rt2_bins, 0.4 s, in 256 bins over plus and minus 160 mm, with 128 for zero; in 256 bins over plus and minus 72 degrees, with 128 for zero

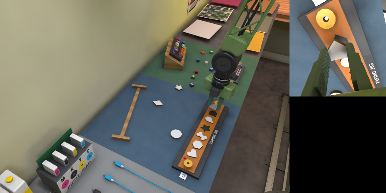R 555 -13 50, 0 0 -100, -98 20 0, 29. Base. Camera 449 750 753, 37 -65 -67, -87 -50 -1

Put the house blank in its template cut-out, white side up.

0 125 132 116 128 128 147 251 128 128 128
